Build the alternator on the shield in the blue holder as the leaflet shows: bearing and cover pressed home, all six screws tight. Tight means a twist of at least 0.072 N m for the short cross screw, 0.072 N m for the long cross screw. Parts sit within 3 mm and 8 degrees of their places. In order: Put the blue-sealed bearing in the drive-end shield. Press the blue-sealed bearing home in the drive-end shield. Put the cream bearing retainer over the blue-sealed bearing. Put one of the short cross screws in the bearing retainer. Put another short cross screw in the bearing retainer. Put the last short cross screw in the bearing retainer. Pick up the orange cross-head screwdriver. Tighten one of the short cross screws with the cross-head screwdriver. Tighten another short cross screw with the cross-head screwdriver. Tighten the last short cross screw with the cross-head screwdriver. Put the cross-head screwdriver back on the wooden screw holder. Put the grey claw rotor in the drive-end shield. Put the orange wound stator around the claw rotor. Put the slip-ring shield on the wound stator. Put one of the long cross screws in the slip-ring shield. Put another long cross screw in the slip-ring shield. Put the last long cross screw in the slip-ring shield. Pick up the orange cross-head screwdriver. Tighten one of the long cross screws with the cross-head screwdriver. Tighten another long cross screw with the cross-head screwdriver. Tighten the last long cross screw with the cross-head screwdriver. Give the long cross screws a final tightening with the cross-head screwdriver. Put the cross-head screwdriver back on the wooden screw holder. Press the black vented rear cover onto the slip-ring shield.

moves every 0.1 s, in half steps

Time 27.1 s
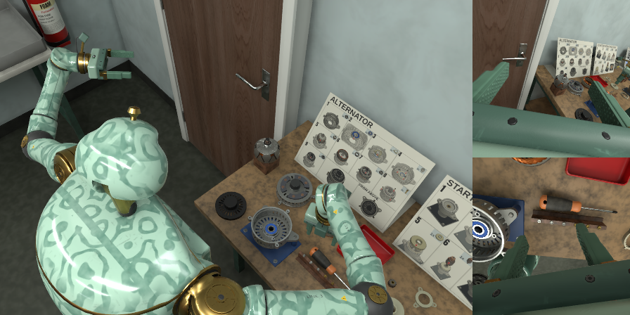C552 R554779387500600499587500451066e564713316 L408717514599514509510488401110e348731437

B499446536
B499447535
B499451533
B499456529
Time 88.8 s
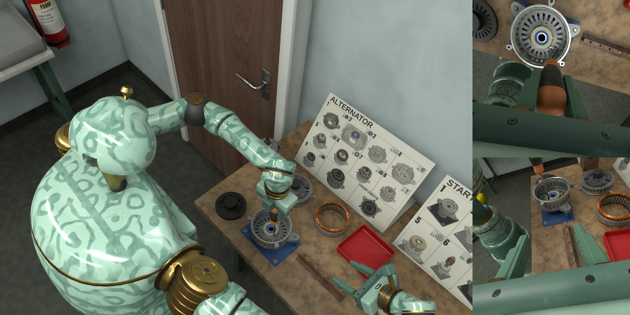C552 R564764356442547567576501565060e541710281 L520764399500600499579499438029e466703447

L500500498498388500500
L500500498500388498500
L500500500500388498500
L498500500498394500500
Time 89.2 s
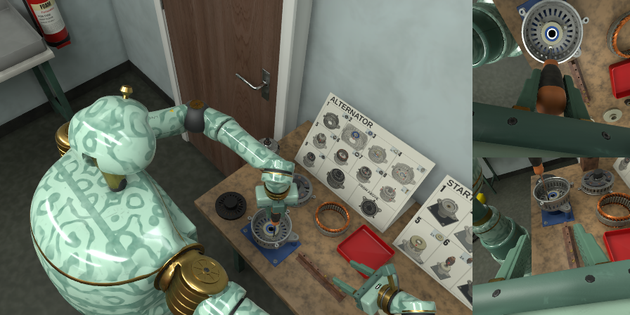C552 R564764356442547567576501565060e541710281 L520765399501600500598499518029e465709447

L498508500498434500500
L498514500500480500500
L500510500502514500500
L498504500500538500500
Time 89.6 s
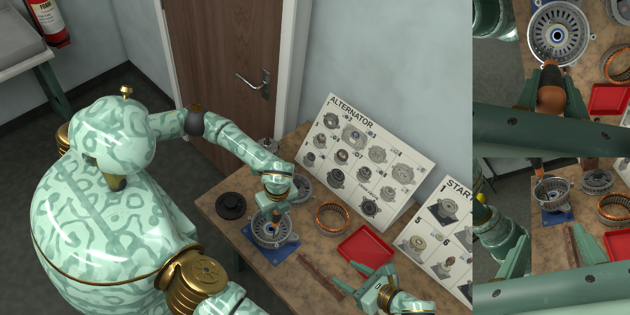C552 R564764356442547567576501565060e541710281 L520766399501600500591500541029e465712446

L498506500500572500500
L498504500502602502500
L498504500502614502500
L498504500502616502500
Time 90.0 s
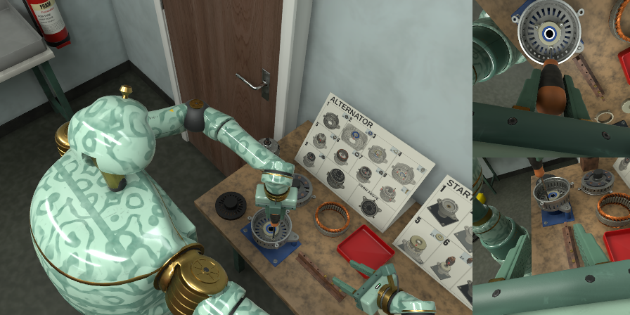C552 R564764356442547567576500565060e541710281 L520767399500600499597499476029e465707447

L498504500502618500500e504482498
L498504502502618500500
L500504502502618500500
L500504500502616500500
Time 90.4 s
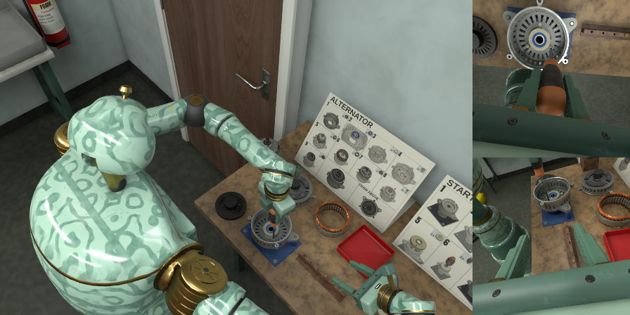C552 R563764356442547567576500565060e541710281 L520767399499600498545499411029e466702447

L500504500502616500500
L500504500502618500500
L500504500502618500500
L500504500500618500500e500490500
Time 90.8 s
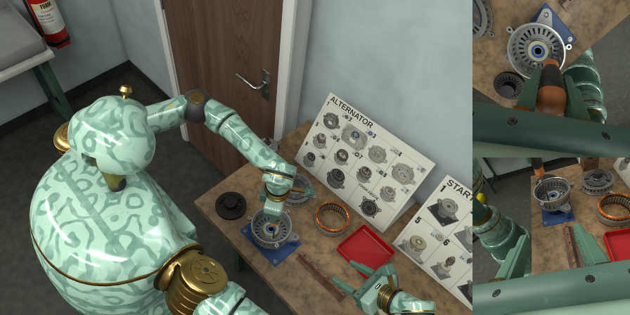C552 R563764356442547567576501565060e541710281 L520767399498600500462499408029e467697445

L500504500500618500500
L500504500500618500500
L500504500500618500500
L500504500500616500500
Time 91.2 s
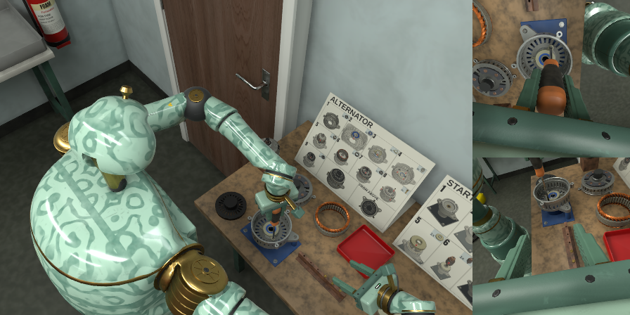C552 R563764356442547567576500565060e541710281 L520767399499600501405499470029e468694444

L500504500500616502500
L500504500500618502500
L500504498500618502500
L498504498502618502500e500498498
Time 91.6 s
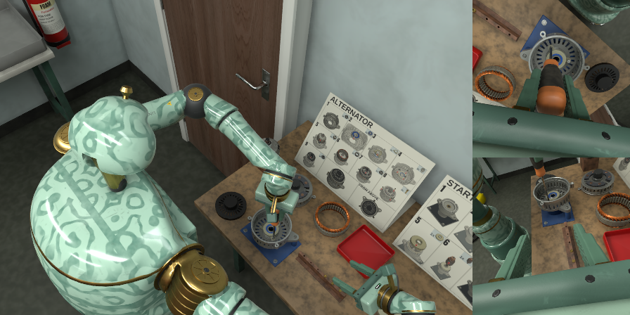C552 R564764356442547567576501565060e541710281 L520767399500600501410499543029e468690443

L498504498500618502500
L498504500500610502500
L498504500500568502500
L498504500500526500500
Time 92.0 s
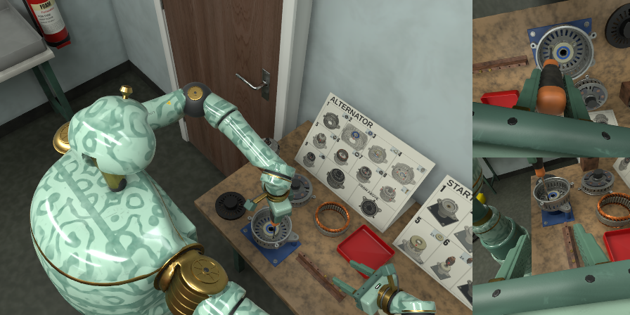C552 R563764356442547567576501565060e541710281 L520767399501600501471499596029e468689443

hold
hold
L498490500500498502500
L498480500500490500500
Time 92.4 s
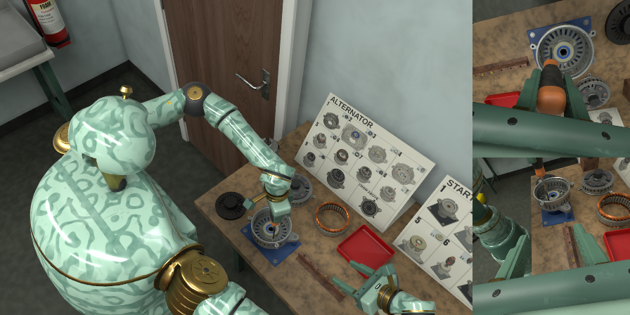C552 R563764356442547567576501565060e541710281 L520767399501600501473499596029e468689443

L498482500498468500500
L498492500498442500500
L500498500500416500500
L500500500500398498500
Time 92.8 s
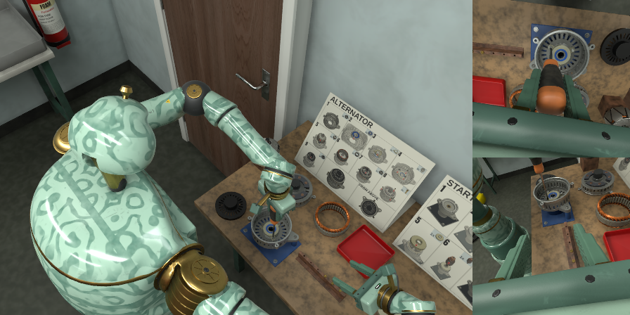C552 R564764356442547567576501565060e541710281 L520764399500600501436499577029e468688443

L498500500498390498500
L498500500498388498500
L498500500498388498500
L500500500500388498500
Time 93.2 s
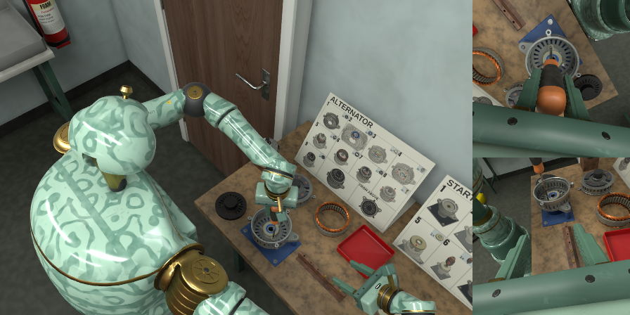C552 R564764356442547567576501565060e541710281 L520764399500600501400500505029e467691444

L500498500500388498500e500520504
L498498500498388498500
L498500500498388498500
L498500500500388500500
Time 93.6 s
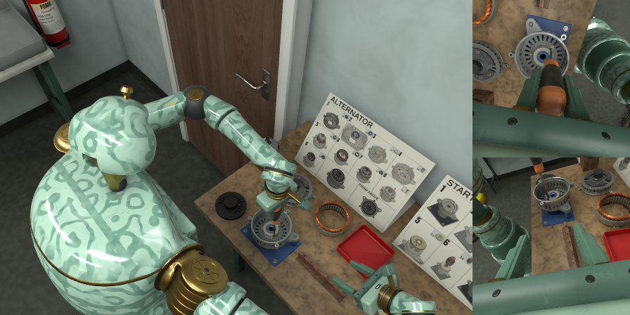C552 R564764356442547567576501565060e541710281 L520764399499600500423500436029e467695446

L498500498500388500500
L500500498500388498500
L500500500498388498500
L500500500498388498500
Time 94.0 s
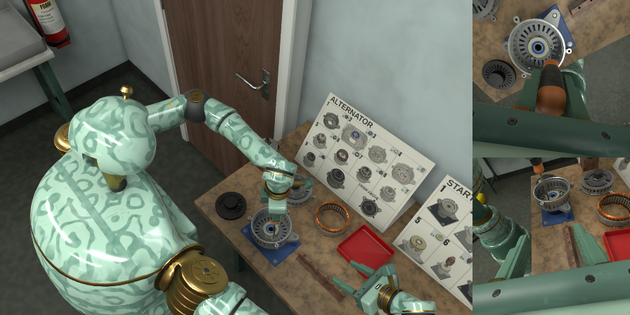C552 R564764356442547567576501565060e541710281 L520764399499600500507500400029e467698446

L498500500500388498500
L498500500500388498500
L498500498498388500500
L500500500498388500500e496530502
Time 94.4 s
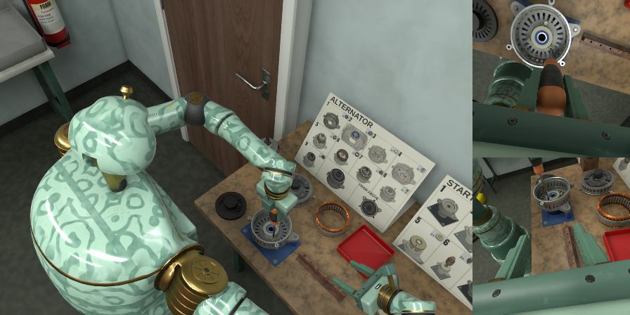C552 R564764356442547567576501565060e541710281 L520765399500600499579500438029e466702447

L500500500500388498500
L500500500500388498500
L500500498498388498500
L498502500498394500500
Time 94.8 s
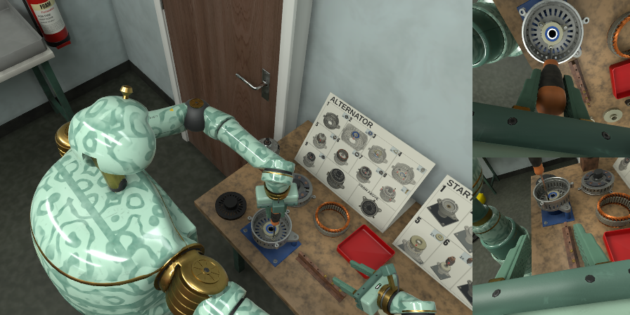C552 R564764356442547567576501565060e541710281 L520765399501600499598499518029e465708447

L498506500500434500500
L500512500500480500500
L500512500500514500500
L498506500500538500500
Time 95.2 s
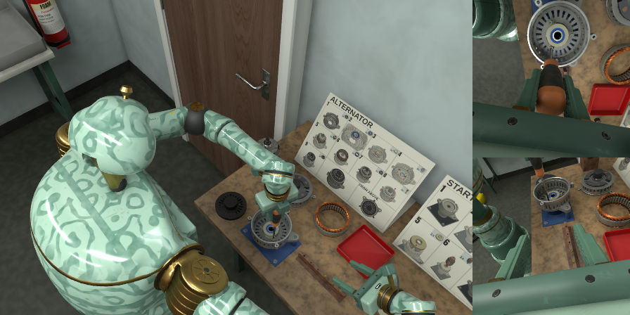C552 R564764356442547567576500565060e541710281 L520767399500600499591500541029e465711446

L498504500500572500500
L498504500502602502500
L498504500502614502500
L498504500502616500500e504482498
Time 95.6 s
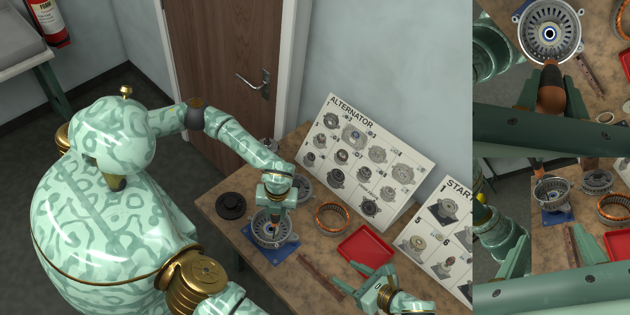C552 R563764356442547567576501565060e541710281 L520767399500600499599500486029e466706447

L498504500502616500500
L500504500502618500500
L500504500502618502500
L500504502502616500500
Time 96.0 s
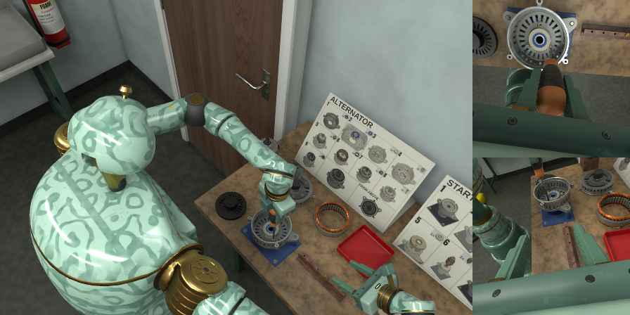C552 R563764356442547567576500565060e541710281 L520767399499600499544500410029e467701446

L500504502502616500500
L500504502502616500500
L500504500502616500500e502490496
L500504500502616500500
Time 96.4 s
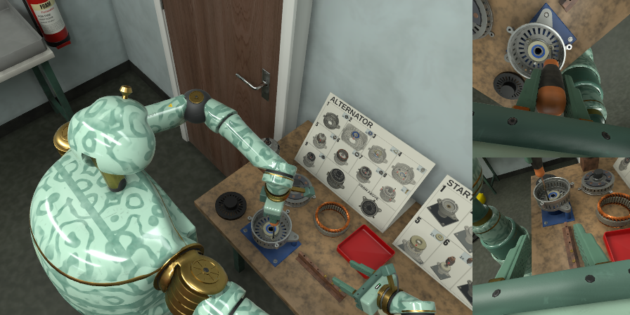C552 R563764356442547567576501565060e541710281 L520767399498600500461500408029e467697445

L500504500500618500500
L500504502500618500500
L500504500500616500500
L500504500500616502500
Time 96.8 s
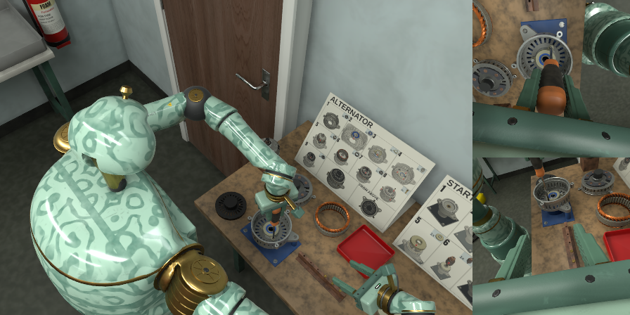C552 R563764356442547567576500565060e541710281 L520767399499600501405499469029e468693444

L500504498500618502500
L500504498500618502500
L498504498500616500500
L498504500500616500500
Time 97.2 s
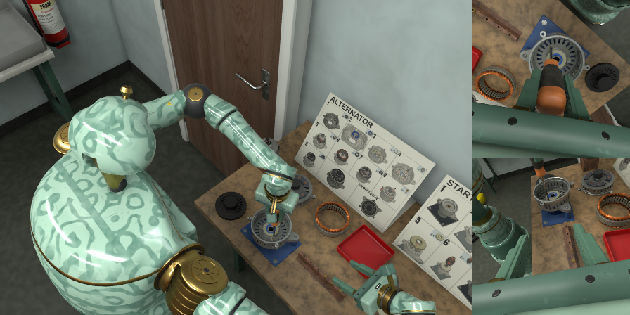C552 R563764356442547567576500565060e541710281 L520767399500600501415499553029e468690443

L498504500500618502500e500502502
L500504498502610502500
L498504498500568502500
L498504500500526502500
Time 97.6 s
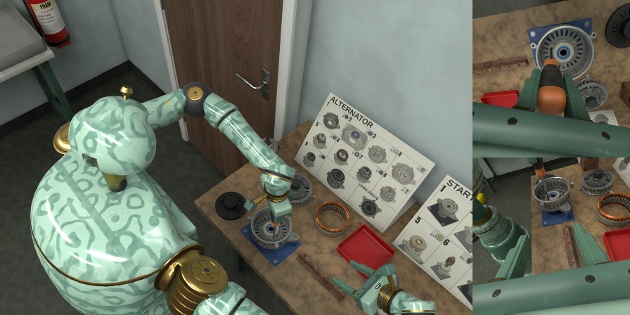C552 R564764356442547567576501565060e541710281 L520767399501600501471499596029e468689443

hold
hold
L498490500500496500500
L498480500500490500500
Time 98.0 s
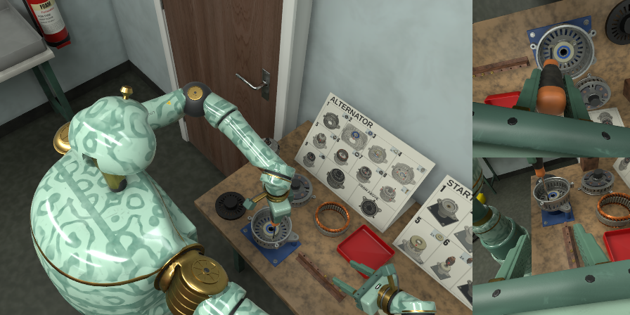C552 R564764356442547567576501565060e541710281 L520766399501600501472499596029e468689443

L498482500498468500500
L498492500498442500500
L498498500500416500500
L500500500500398498500
